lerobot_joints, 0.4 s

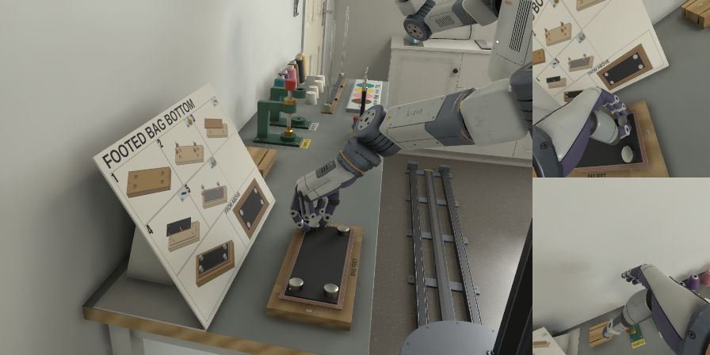R joints 39 64 4 116 -113 84 -91, 544 -362 459, 49 66 -57, 75 -65 -11, 96, tips 15 -12 123, 21 106 124, 4 106 125, -13 107 122, -28 104 102. L joints 75 56 -108 112 29 -56 85, 524 240 41, 0 1 -100, -100 -5 0, 14, tips 17 -32 124, 24 -60 125, 6 -62 125, -10 -40 60, -21 -40 54. Torso joints 781. Base. Camera 576 1036 515, 5 -90 -43, -100 -6 2
{"right_j1.pos": 38.9, "right_j2.pos": 63.9, "right_j3.pos": 3.6, "right_j4.pos": 116.4, "right_j5.pos": -112.8, "right_j6.pos": 83.6, "right_j7.pos": -90.8, "right_grip.pos": 100, "right_thumb_x.pos": 14.9, "right_thumb_y.pos": -12.0, "right_thumb_z.pos": 123.1, "right_index_x.pos": 21.1, "right_index_y.pos": 105.6, "right_index_z.pos": 124.2, "right_middle_x.pos": 3.9, "right_middle_y.pos": 106.3, "right_middle_z.pos": 125.3, "right_ring_x.pos": -12.5, "right_ring_y.pos": 106.7, "right_ring_z.pos": 121.6, "right_little_x.pos": -28.1, "right_little_y.pos": 104.4, "right_little_z.pos": 102.2, "left_j1.pos": 75.3, "left_j2.pos": 55.8, "left_j3.pos": -107.9, "left_j4.pos": 112.2, "left_j5.pos": 28.7, "left_j6.pos": -56.4, "left_j7.pos": 85.2, "left_grip.pos": 14, "left_thumb_x.pos": 17.1, "left_thumb_y.pos": -32.2, "left_thumb_z.pos": 123.8, "left_index_x.pos": 23.5, "left_index_y.pos": -60.2, "left_index_z.pos": 124.8, "left_middle_x.pos": 6.4, "left_middle_y.pos": -62.0, "left_middle_z.pos": 124.9, "left_ring_x.pos": -9.7, "left_ring_y.pos": -40.2, "left_ring_z.pos": 60.1, "left_little_x.pos": -20.7, "left_little_y.pos": -39.9, "left_little_z.pos": 54.4, "t1.pos": 781.3, "forward.pos": 0.0, "left.pos": 0.0, "turn_left.pos": 0.0}

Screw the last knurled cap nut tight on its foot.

{"right_j1.pos": 39.9, "right_j2.pos": 63.9, "right_j3.pos": 3.0, "right_j4.pos": 116.2, "right_j5.pos": -112.7, "right_j6.pos": 83.9, "right_j7.pos": -90.8, "right_grip.pos": 100, "right_thumb_x.pos": 14.9, "right_thumb_y.pos": -12.0, "right_thumb_z.pos": 123.1, "right_index_x.pos": 21.1, "right_index_y.pos": 105.6, "right_index_z.pos": 124.3, "right_middle_x.pos": 3.9, "right_middle_y.pos": 106.3, "right_middle_z.pos": 125.3, "right_ring_x.pos": -12.6, "right_ring_y.pos": 106.7, "right_ring_z.pos": 121.6, "right_little_x.pos": -28.2, "right_little_y.pos": 104.3, "right_little_z.pos": 102.2, "left_j1.pos": 86.2, "left_j2.pos": 58.9, "left_j3.pos": -120.2, "left_j4.pos": 107.1, "left_j5.pos": 45.6, "left_j6.pos": -27.9, "left_j7.pos": 47.7, "left_grip.pos": 0, "left_thumb_x.pos": 14.1, "left_thumb_y.pos": -43.0, "left_thumb_z.pos": 120.8, "left_index_x.pos": 22.6, "left_index_y.pos": -55.2, "left_index_z.pos": 123.2, "left_middle_x.pos": 6.2, "left_middle_y.pos": -56.4, "left_middle_z.pos": 122.8, "left_ring_x.pos": -9.7, "left_ring_y.pos": -40.7, "left_ring_z.pos": 57.4, "left_little_x.pos": -20.9, "left_little_y.pos": -40.4, "left_little_z.pos": 51.6, "t1.pos": 778.5, "forward.pos": -0.1, "left.pos": 0.0, "turn_left.pos": 0.0}
